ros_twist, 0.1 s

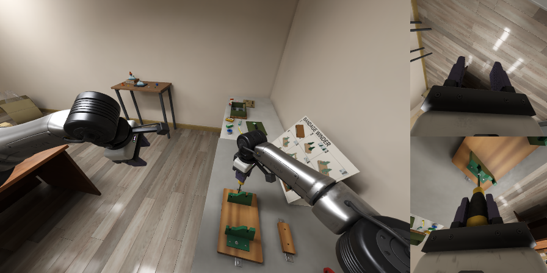R 620 75 191, 0 0 -100, -95 30 0, 31. L 404 352 369, 39 13 -91, -78 -48 -40, 52. Base. Head 29 37. Camera 236 42 653, 70 38 -60, 48 -88 0

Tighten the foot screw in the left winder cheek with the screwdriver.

right_twist: {linear: {x: 0.000, y: 0.000, z: 0.000}, angular: {x: 0.01, y: 0.00, z: 2.08}}
right_gripper: {position: 0.000}
left_twist: {linear: {x: 0.000, y: 0.000, z: 0.000}, angular: {x: 0.00, y: 0.00, z: 0.00}}
left_gripper: {position: 0.052}
cmd_vel: {linear: {x: 0.000, y: 0.000}, angular: {z: 0.00}}
head: {pan: 0.00, tilt: 0.00}
